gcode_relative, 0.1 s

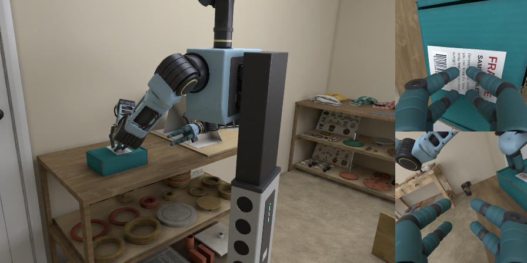R 314 -101 149, 23 96 -16, 87 -28 -41, 24, tips 19 -20 131, 19 20 131, -19 21 131, -19 -21 131. L 562 -4 95, 40 -13 -91, -87 26 -42, 8, tips 19 14 132, 19 -10 131, -19 -11 131, -19 14 132. Base. Camera -417 946 565, 48 -83 -28, -86 -51 2

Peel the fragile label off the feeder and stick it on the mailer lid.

T1 G91 G1 X-0.1 Y-0.3 Z-0.3 A0.0 B0.0 C0.0 S24.6
T2 G91 G1 X0.0 Y0.0 Z0.0 A0.0 B0.0 C0.0 S9.9
T2 M100 (thumb) 0.0 -1.7 -0.6
T2 M100 (ring) 0.0 -1.7 -1.1
